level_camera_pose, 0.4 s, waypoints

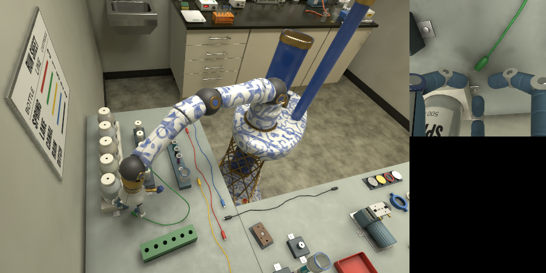R -159 844 372, -9 100 -2, -31 -5 -95, 30, tips 0 -23 133, 20 12 132, -19 12 132. Base. Camera 1706, 10 74 66, 99 -13 0
R460711343491600498469495405030t500500500i500500500m500500500 B500500500

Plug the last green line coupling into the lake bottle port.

R462727339488599496464492407030m501499500
